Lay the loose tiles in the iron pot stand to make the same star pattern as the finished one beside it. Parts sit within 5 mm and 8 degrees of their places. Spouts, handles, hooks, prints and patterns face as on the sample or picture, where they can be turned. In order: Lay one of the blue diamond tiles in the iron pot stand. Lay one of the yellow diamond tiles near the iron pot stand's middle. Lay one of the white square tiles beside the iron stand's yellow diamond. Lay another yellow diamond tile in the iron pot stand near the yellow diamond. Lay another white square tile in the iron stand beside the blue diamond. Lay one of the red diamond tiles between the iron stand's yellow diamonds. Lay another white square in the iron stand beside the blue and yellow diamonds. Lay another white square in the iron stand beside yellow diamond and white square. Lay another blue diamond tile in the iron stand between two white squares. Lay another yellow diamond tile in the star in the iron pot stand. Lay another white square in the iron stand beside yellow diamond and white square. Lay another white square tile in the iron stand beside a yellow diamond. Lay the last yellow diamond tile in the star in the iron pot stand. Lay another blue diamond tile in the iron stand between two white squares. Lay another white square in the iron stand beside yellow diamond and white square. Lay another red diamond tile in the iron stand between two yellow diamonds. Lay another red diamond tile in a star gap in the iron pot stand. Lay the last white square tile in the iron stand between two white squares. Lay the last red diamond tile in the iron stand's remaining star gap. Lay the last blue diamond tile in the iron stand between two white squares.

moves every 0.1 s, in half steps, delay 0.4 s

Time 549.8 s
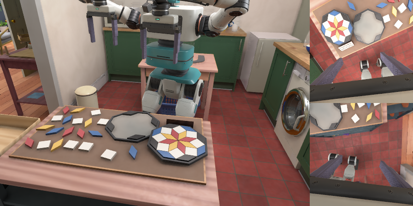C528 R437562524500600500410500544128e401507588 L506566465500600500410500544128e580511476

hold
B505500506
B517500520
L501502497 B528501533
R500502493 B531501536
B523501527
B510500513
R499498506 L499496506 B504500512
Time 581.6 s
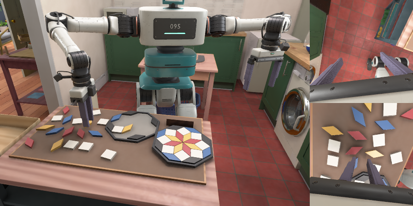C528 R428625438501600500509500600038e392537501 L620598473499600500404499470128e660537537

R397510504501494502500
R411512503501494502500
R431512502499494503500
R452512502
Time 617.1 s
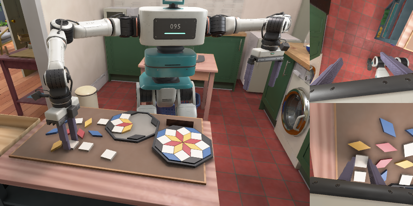C528 R423631412500600500523500597041e405540481 L620598473500600500404500470128e660537537

R583492524500530500500
R588498528502530499500
R588500528502532499500
R589500527502532499500
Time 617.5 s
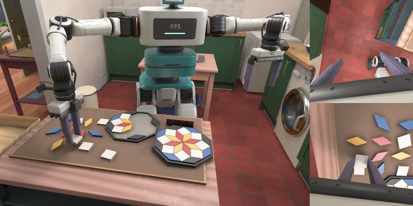C528 R430626414500600500533500594041e405536482 L620598473500600500404500470128e660537537

R591502529500532500500
R589504530500532500500e529490475
R582506527499532498500e533492473
R572508522501530497500e530494477
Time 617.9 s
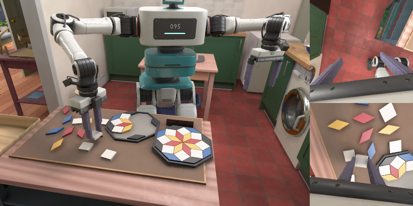C528 R449626420499600500555500584041e409535478 L620598473500600500404500470128e660537537

R555510518501526497500
R538508512500520500500
R523504507500510500500
R512502504500504500500
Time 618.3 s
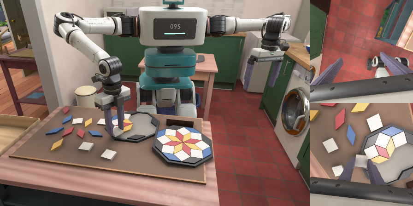C528 R468627426500600500573500568041e416533472 L620598473500600500404500470128e660537537

hold
hold
hold
R500502500500502500500
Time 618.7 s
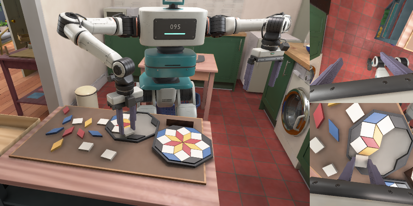C528 R475628428500600500581500559041e419534470 L620598473500600500404500470128e660537537

R500504500
R500506500
R500506500
R500506500
R500508500
